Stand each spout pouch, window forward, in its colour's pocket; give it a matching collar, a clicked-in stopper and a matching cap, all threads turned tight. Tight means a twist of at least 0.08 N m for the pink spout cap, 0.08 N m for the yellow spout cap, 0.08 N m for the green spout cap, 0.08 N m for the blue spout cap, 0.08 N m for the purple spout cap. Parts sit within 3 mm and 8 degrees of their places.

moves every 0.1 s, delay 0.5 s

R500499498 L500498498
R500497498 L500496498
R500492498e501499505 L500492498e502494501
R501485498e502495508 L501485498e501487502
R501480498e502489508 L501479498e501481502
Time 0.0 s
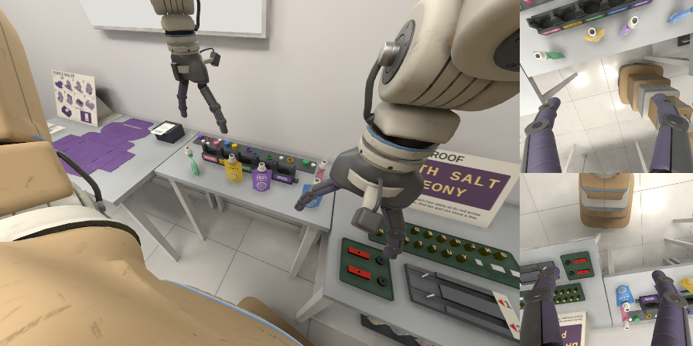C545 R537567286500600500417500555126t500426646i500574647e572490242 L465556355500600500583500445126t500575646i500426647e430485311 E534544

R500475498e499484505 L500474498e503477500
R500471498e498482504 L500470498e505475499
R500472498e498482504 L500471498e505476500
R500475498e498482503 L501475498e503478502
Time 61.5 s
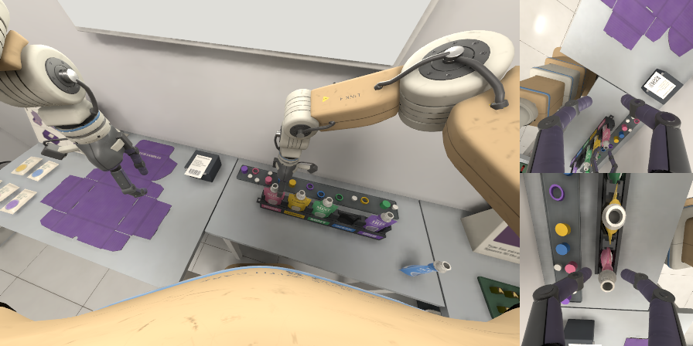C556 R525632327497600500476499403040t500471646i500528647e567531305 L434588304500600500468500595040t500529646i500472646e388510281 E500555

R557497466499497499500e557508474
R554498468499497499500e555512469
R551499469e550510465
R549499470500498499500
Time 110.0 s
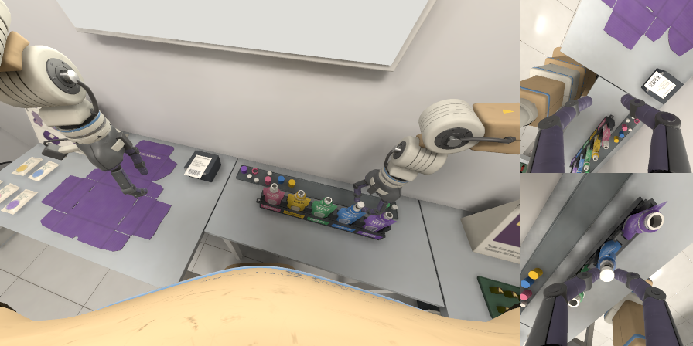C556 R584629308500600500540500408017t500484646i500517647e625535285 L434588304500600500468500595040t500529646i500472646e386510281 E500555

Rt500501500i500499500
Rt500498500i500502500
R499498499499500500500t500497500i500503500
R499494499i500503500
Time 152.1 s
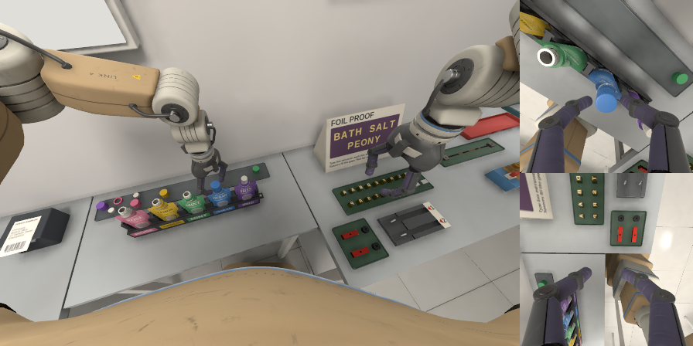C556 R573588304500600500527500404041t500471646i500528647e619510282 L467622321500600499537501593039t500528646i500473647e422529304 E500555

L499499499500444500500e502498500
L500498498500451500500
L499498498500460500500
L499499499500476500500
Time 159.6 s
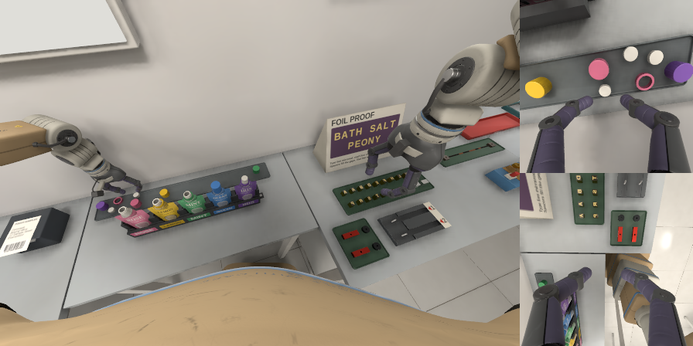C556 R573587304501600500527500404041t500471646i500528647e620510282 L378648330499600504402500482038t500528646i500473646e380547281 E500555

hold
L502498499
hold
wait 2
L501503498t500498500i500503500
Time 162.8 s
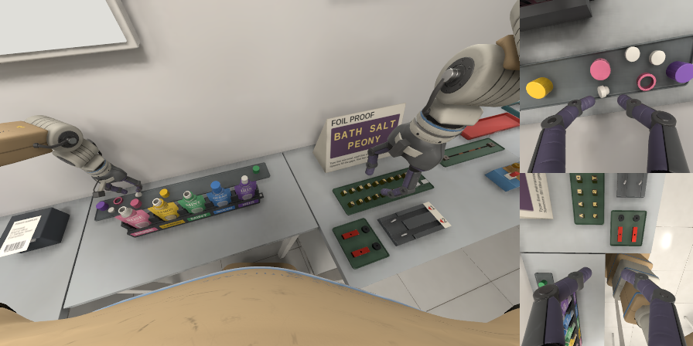C556 R573587304501600500527500404041t500471646i500528647e619510282 L378648330499600505401499483031t500524646i500476646e380547282 E500555

L507499501501489499500
hold
hold
hold
hold
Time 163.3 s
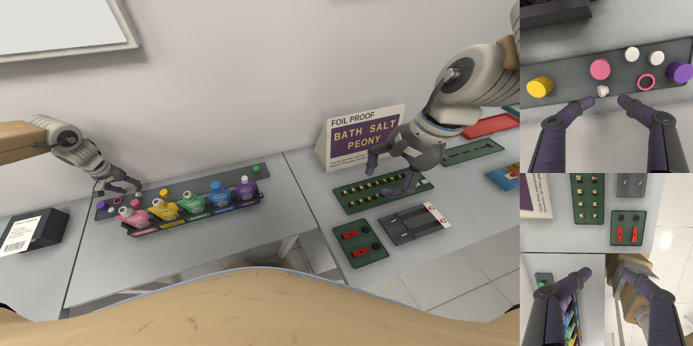C556 R573587304501600500527500404041t500471646i500528647e619510282 L378648331498600505402499480031t500524646i500476646e380547282 E500555

L500498498500499500500
L500498498499498501500
L500498498
hold
hold
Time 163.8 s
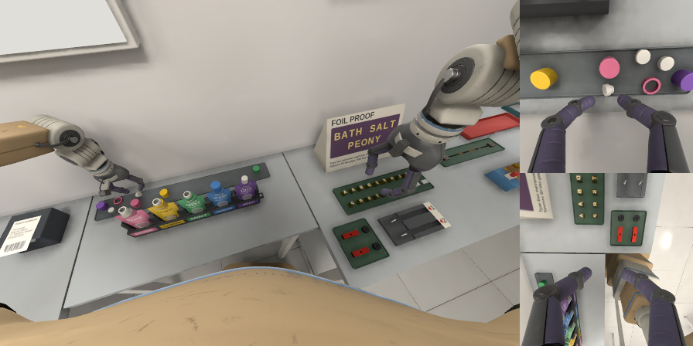C556 R573587304501600500527500404041t500471646i500528647e619510282 L380648331499600506405501470031t500524646i500476646e380547282 E500555

hold
L501498499501499499500
hold
hold
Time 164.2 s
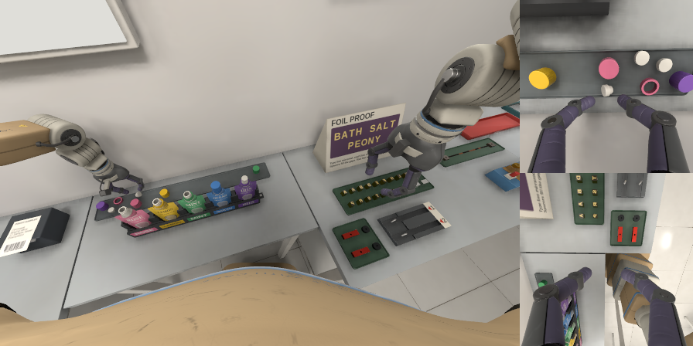C556 R573587304501600500527500404041t500471646i500528647e619510282 L380648331498600505405500469031t500524646i500476646e381548282 E500555

L501498499500501500500
hold
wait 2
L495494493499496500500
L488491487499492500500
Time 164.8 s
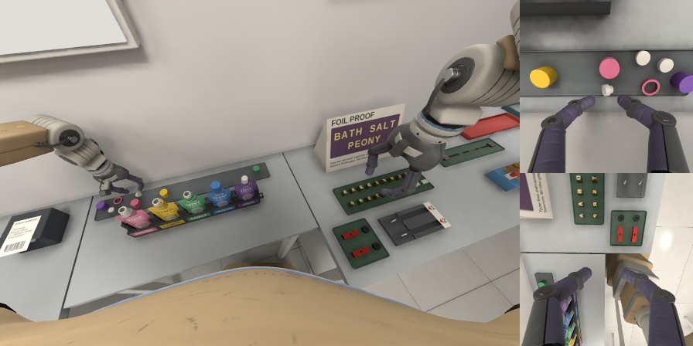C556 R573587304501600500527500404041t500471646i500528647e619510282 L380648331499600505405501468031t500524646i500476646e380548282 E500555

L478493479498488500500
L471497473498486499500
L469501471498485499500
L471503473498485499500
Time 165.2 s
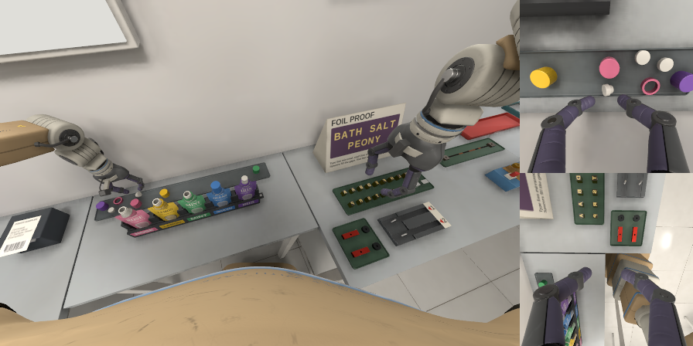C556 R573587304501600500527500404041t500471646i500528647e619510282 L380648331499600505405501468031t500524646i500476646e380547282 E500555

L477503478498488499500
L484502485498492500500
L492501491499496500500
L498499496
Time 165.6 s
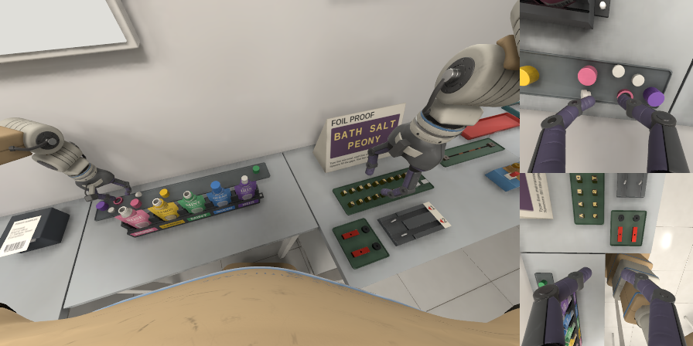C556 R573587304501600500527500404041t500471646i500528647e620510282 L369647321499600502413500450031t500524646i500476646e374546274 E500555

hold
hold
L501503499
L500509499
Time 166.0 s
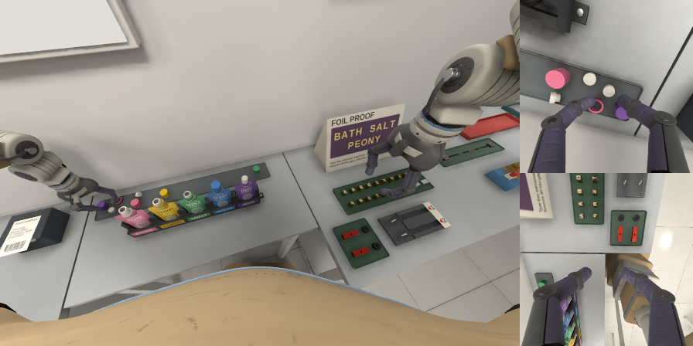C556 R573587304501600500527500404041t500471646i500528647e620510282 L361648314500600499421500439031t500524646i500476646e372548271 E500555

L500513499
L501514499501500501500
L501512498
L501510498
L501505499
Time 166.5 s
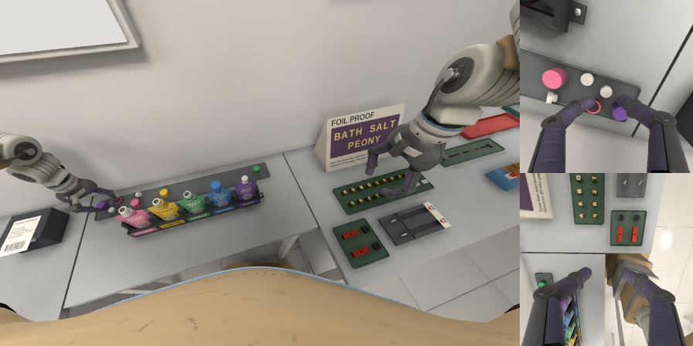C556 R573587304501600500527500404041t500471646i500528647e620510282 L361649314500600500421500439031t500524646i500476646e372548271 E500555

L502502500
hold
hold
hold
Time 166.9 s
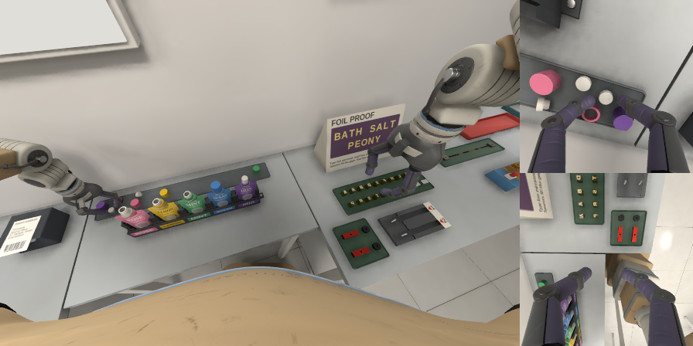C556 R573587304501600500527500404041t500471646i500528647e620510282 L361655314500600500421500439031t500524646i500476646e374551272 E500555

Lt500496500i500505500
hold
Lt500496500
Lt500496500i500505500
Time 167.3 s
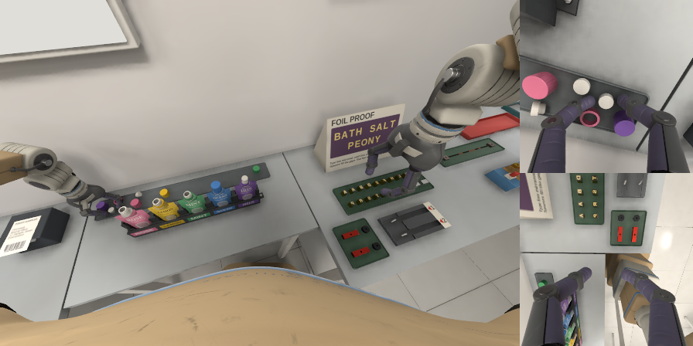C556 R573587304501600500527500404041t500471646i500528647e620510282 L361657314499600500420500439031t500524646i500476646e374553272 E500555

Lt500496500i500505500
Lt500496500
Lt500499500i500501500
Lt500498499i500504498
L501494499
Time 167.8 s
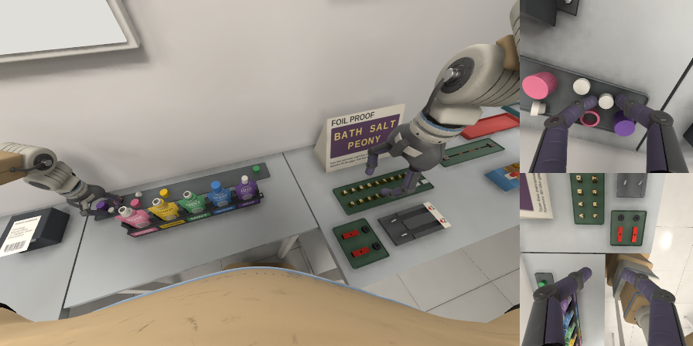C556 R573587304501600500527500404041t500471646i500528647e620510282 L361657314499600500420500439023t500520646i500481646e374553272 E500555

L502486498t500497499i500506498
L509476498i500505499
L520469498t500496499i500504499e492480493
L532464497e492479492
L541462495e493482493
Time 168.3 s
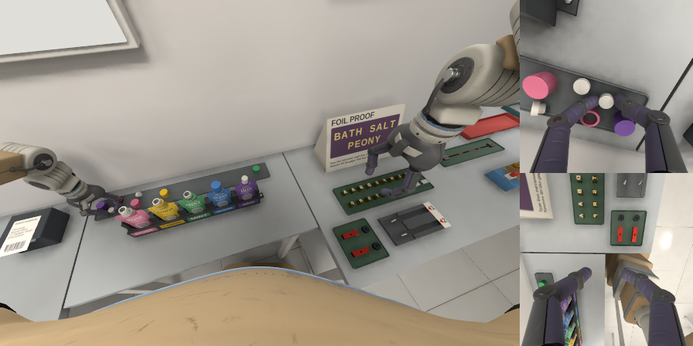C556 R573587304501600500527500404041t500471646i500528647e620510282 L361657314499600500420500439018t500518646i500483647e374553272 E500555

L546462495e497483497
L549464495e500488502
L550465496e504487507
L551468494e507487512
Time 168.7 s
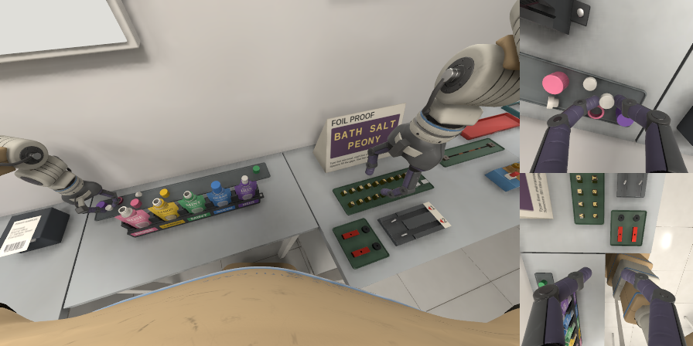C556 R573587304501600500527500404041t500471646i500528647e620510282 L364650314499600501420500439017t500517646i500484646e371548269 E500555

L552467496e512478519
L552470495e516475523
L551471495e520470525
L548475495e523472525
